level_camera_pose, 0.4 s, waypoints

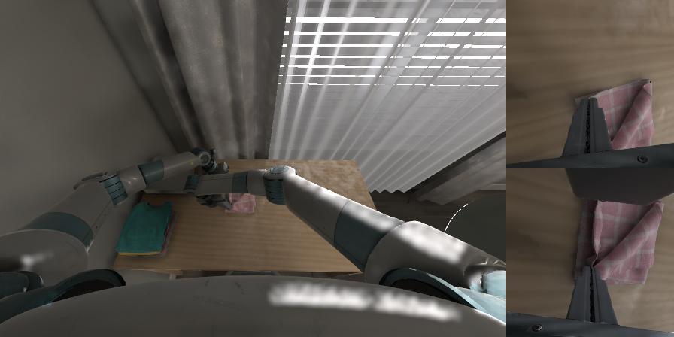R -122 807 334, 39 92 4, 92 -39 -2, 2. L -126 805 455, 39 92 -4, 92 -39 1, 2. Base. Head 0 54. Camera 1592, 0 82 58, 100 0 0
R469702333539592504592461498002 L468701364539592496592461501002 B500500500 E500500

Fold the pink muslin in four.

R468702332538592504593462498004 L467702364538593497593462501003 B500500499 E497501
